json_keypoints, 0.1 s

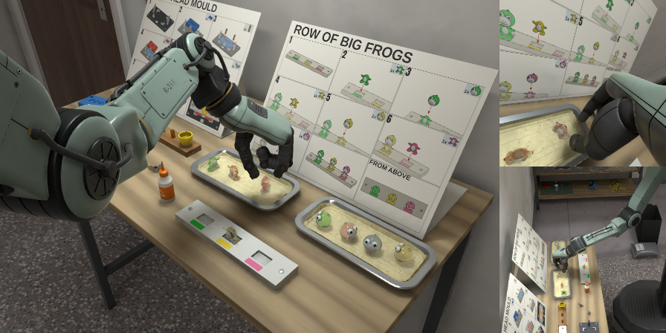R 640 281 62, 0 0 -100, 77 -64 0, 13, tips 20 34 148, 21 79 150, 8 52 90, -14 48 80. Camera 197 -237 551, 50 65 -57, 77 -63 -3
{"arm": {"points": [640.3, 280.9, 182.2, 627.5, 291.3, 62.2, 652.8, 270.4, 62.2], "thumb": [19.8, 33.9, 148.4], "index": [20.7, 79.3, 149.9], "middle": [7.9, 52.4, 89.6], "ring": [-13.6, 48.4, 80.0]}}

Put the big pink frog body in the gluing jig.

{"arm": {"points": [644.5, 288.8, 182.8, 632.7, 300.1, 62.8, 656.3, 277.5, 62.8], "thumb": [19.7, 34.0, 148.5], "index": [20.4, 79.2, 149.8], "middle": [7.8, 52.7, 90.1], "ring": [-13.6, 48.5, 80.0]}}
